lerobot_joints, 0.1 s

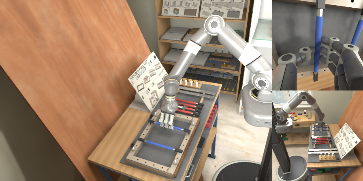R joints 33 48 39 111 -38 33 -64, 581 60 940, 6 25 -97, 23 94 26, 11, tips 0 -18 175, 30 16 178, 0 16 178, -30 16 178. Torso joints 878. Base. Camera 372 1226 2060, 26 -78 -58, -97 -23 -12
{"j1.pos": 32.8, "j2.pos": 48.3, "j3.pos": 39.1, "j4.pos": 111.1, "j5.pos": -37.5, "j6.pos": 32.9, "j7.pos": -63.8, "grip.pos": 7, "thumb_x.pos": 0.0, "thumb_y.pos": -18.3, "thumb_z.pos": 175.1, "index_x.pos": 30.3, "index_y.pos": 16.3, "index_z.pos": 177.7, "middle_x.pos": 0.0, "middle_y.pos": 15.7, "middle_z.pos": 178.3, "ring_x.pos": -30.3, "ring_y.pos": 15.6, "ring_z.pos": 177.8, "t1.pos": 877.9, "forward.pos": 0.0, "left.pos": 0.0, "turn_left.pos": 0.0}

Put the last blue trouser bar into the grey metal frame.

{"j1.pos": 32.8, "j2.pos": 48.6, "j3.pos": 39.0, "j4.pos": 110.9, "j5.pos": -37.7, "j6.pos": 33.0, "j7.pos": -64.2, "grip.pos": 0, "thumb_x.pos": 0.0, "thumb_y.pos": -7.1, "thumb_z.pos": 170.6, "index_x.pos": 30.3, "index_y.pos": 10.9, "index_z.pos": 175.8, "middle_x.pos": 0.0, "middle_y.pos": 8.9, "middle_z.pos": 175.6, "ring_x.pos": -30.3, "ring_y.pos": 8.8, "ring_z.pos": 175.6, "t1.pos": 877.9, "forward.pos": 0.0, "left.pos": 0.0, "turn_left.pos": 0.0}
